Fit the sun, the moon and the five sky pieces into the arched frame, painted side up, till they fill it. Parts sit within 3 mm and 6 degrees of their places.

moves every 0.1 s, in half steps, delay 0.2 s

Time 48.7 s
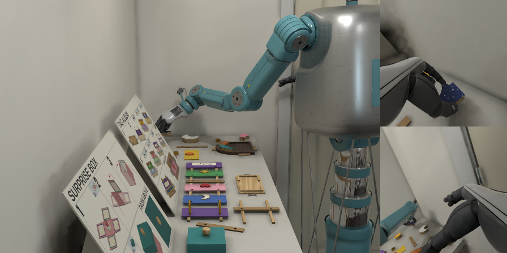C514 R599583742411534471462476589096t515488623i521606624m504606625e709598699 L470621742452580537563502577030t515484624i515422625m507455563e552587688

L537472482499540502500
L539478482499540502500
L539484482500538500500
L537488482501538498500
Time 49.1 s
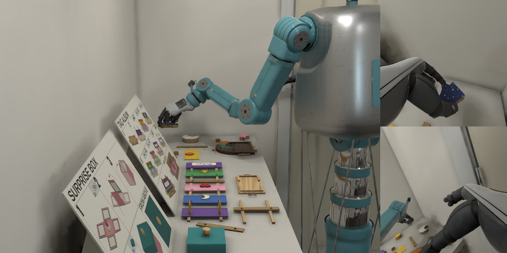C514 R599583742411534471462476589096t515488623i521606624m504606625e709598699 L477616739463580547581503559030t515484624i515422625m507455563e557594672

L537490482500538500500
L537490482500540500500e495500421
L537492482500540500500e489494421
L536494484501538498500e487490425
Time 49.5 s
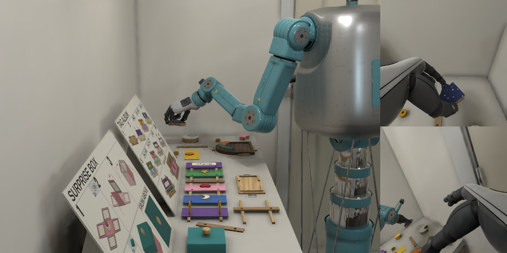C514 R599583742411534471462476589096t515488623i521606624m504606625e709598699 L486614735477580556594503534030t515484624i515422625m507455563e557596657

L538496484501538498500
L538496484500538500500
L537496482500540500500
L536496484501540498500
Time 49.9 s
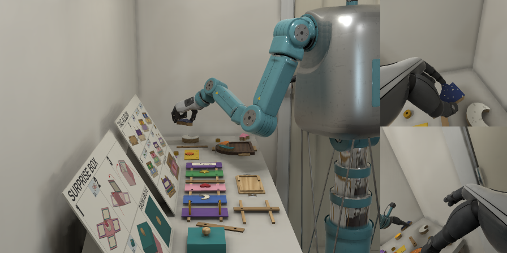C514 R599583742411534471462476589096t515488623i521606624m504606625e709598699 L495613732494580560600503507030t515484624i515422625m507455563e555594641

L536498484501538498500
L536500484500538500500
L536500484500538500500e465452440
L536500484501540498500
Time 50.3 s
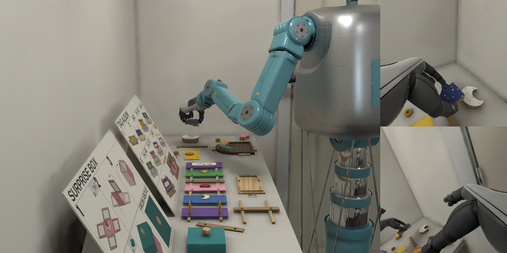C514 R599583742411534471462476589096t515488623i521606624m504606625e709598699 L503612728511580559598503478030t515484624i515422625m507455563e550587628

L535502485501540498500
L537502486500538500500
L537502486500538500500
L537502486501540498500
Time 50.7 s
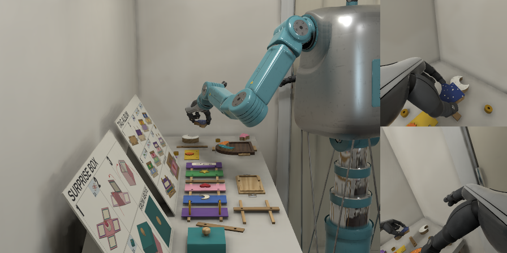C514 R599583742411534471462476589096t515488623i521606624m504606625e709598699 L512612725527580553587502451030t515484624i515422625m507455563e542575618

L535504485501540498500
L535506485500538500500
L539506487500538500500
L539506487501538498500
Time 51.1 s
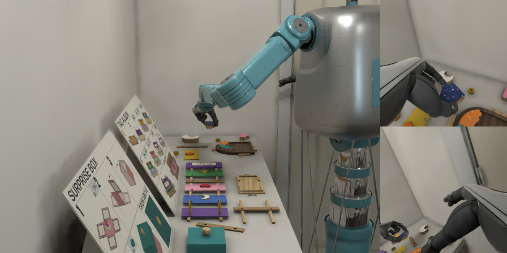C514 R599583742411534471462476589096t515488623i521606624m504606625e709598699 L520613721541580544570503429030t515484624i515422625m507455563e531559614

L535506487499536497500e437406538
L530508488498532499500e473462522
L534508489500534500500e506520500
L541510487500538500500e522550493
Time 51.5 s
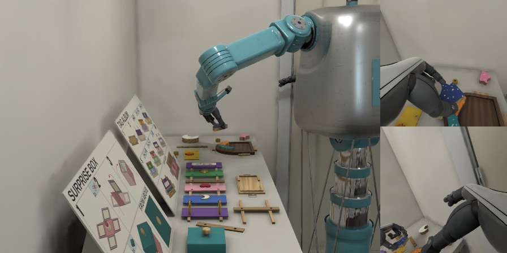C514 R599583742411534471462477589096t515488623i521606624m504606625e709598699 L528615718552580529547502412030t515484624i515422625m507455563e520543619

L541510487500540500500e520548499
L541512487500540500500
L540514489501540498500
L539516487500538500500
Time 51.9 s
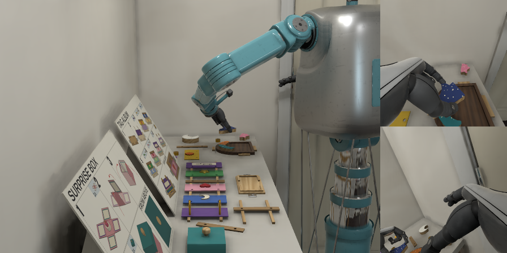C514 R599583742411535471462476589096t515488623i521606624m504606625e709598699 L536617715558580516523502403030t515484624i515422625m507455563e524552619

L539520487500538500500
L539524487498538499500t500486498
L536528490498534499500
L531530492500528500500
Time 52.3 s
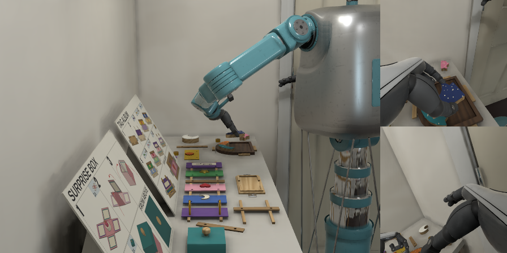C514 R599583742411535471462476589096t515488623i521606624m504606625e709598699 L546622711560580497492502400030t515484624i515422625m507455563e525559623

L522532493500520500500
L512530496500512500500
L505520498
hold
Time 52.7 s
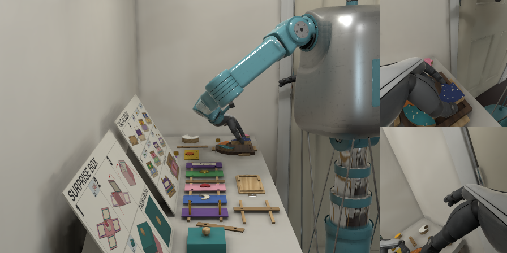C514 R599583742411535471462476589096t515488623i521606624m504606625e709598699 L550628710559580489479502402030t514484624i515422625m507455563e526565627

hold
hold
L500502500
L501506498498498499500
L503508497496498499500
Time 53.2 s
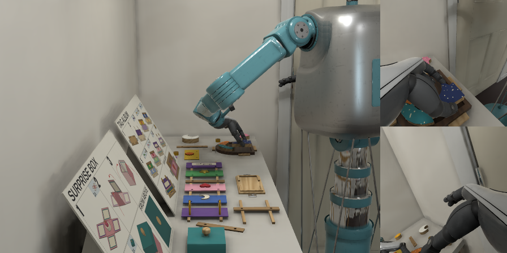C514 R599583742411534471462476589096t515488623i521606624m504606625e709598699 L550629710559580489479502402030t514484624i515422625m507455563e527566627

L503510497
L500510500
L497510501
L495510502
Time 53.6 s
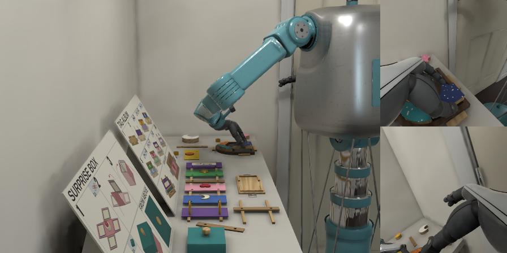C514 R599583742411535471462476589096t515488623i521606624m504606625e709598699 L550631709560579488480501402030t514484624i515422625m507455563e527567627

L497510503
L497508501
L500506500
L503502497500502500500
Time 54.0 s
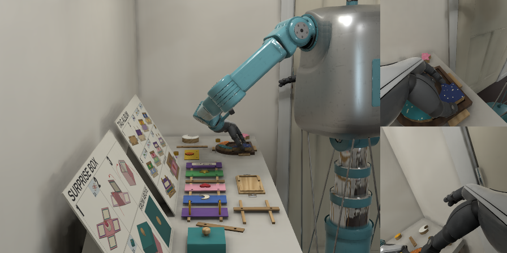C514 R599583742411535471462476589096t515488623i521606624m504606625e709598699 L550633709560579488480501402030t514484624i515422625m507455563e528568628

L503502497500504500500
hold
hold
hold
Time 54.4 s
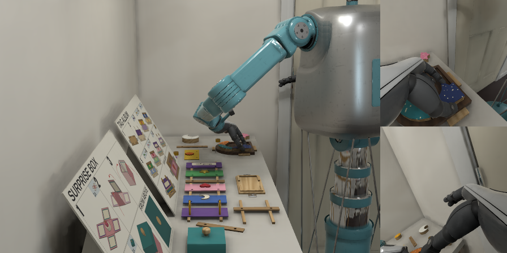C514 R599583742411534471462476589096t515488623i521606624m504606625e709598699 L550633709560579487478501402031t514484624i515421625m507455563e528569629

Lt501493499i501507499
Lt500501500i500501500
Li500499500
Lt500502500i500499500
Lt500502500i500498500
Lt500503500i500497500
Lt500506500i500495500m500501504
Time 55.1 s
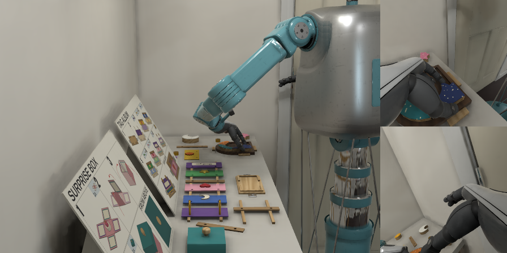C514 R599583742411534471462476589096t515488623i521606624m504606625e709598699 L550633709560579487478501402034t514486624i515419625m507455563e528569629

Li500497500m500500506
Lt501503500m500500506
Lm500500506
L500488500m500501505
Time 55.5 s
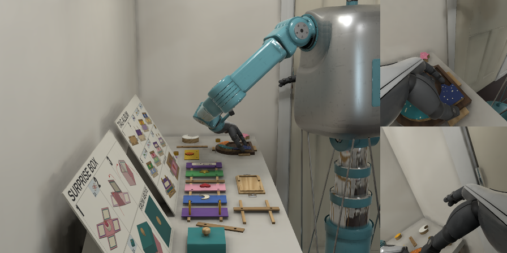C514 R599583742411534471462476589096t515488623i521606624m504606625e709598699 L550633709560579487478501402041t514491624i515416625m507455568e528569629

L498466499500498500500m500501504
L491450497501490503500
L481442493501478503500
L476446491501468503500t500494500i500505500
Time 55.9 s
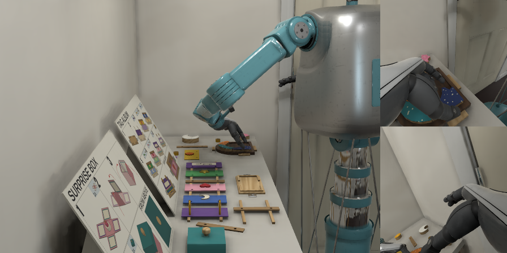C514 R599583742411534471462476589096t515488623i521606624m504606625e709598699 L549627709559580489481501402040t515491624i515416625m507456574e526564626

L472460490500464504500t500489500e489434460
L470474489500462504500t500495500i500505500e498442461
L470482489500460504500t500497500i500505500e508456460
L471486487500460504500t500498500i500505500e514466463
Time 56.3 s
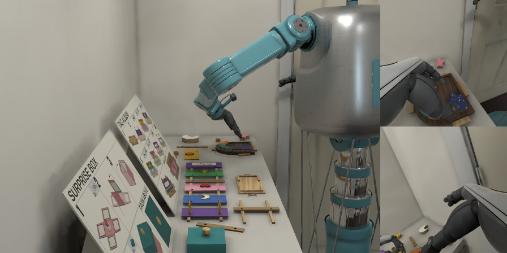C514 R599583742411534471462476589096t515488623i521606624m504606625e709598699 L542618707557582507510501401030t515484624i515421625m507457574e524550617

L473488488498462506500i500504500e522482463
L472490490498462506500t500499500e534500459
L472490490499460504500t500495499i501506499m500500499e550522457
L471492487499460504500t500499500i500501500m500500501e565542456
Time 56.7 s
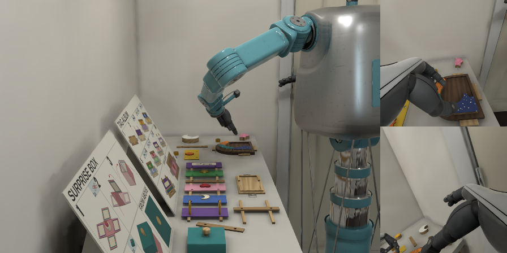C514 R599583742411534471462476589096t515488623i521606624m504606625e709598699 L537616706551584520535501406027t515482624i515425625m507457574e529546609

L471496487498460506500t500495500i500505500m500500499e570552466
L470498489496460505500t500501501i500498501m500500501e569554475
L472496490496460505500i500498500
L472496490496462505500
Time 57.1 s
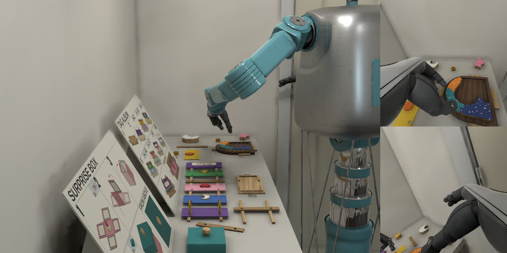C514 R599583742411534471462476589096t515488623i521606624m504606625e709598699 L530615703541586532560501420021t515479624i515429625m507457573e543556601

L474498490496462505500
L474498490497460503500
L474498490497460503500
L472498490494462504500
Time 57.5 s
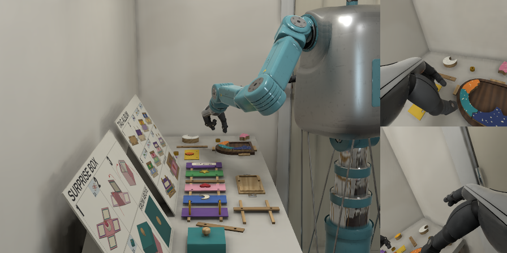C514 R599583742411535471462476589096t515488623i521606624m504606625e709598699 L524614702528588540581501441024t515481625i515426625m507457574e557568600

L471500491494462504500
L473500492495460502500
L475500493495460502500
L475500493495462502500
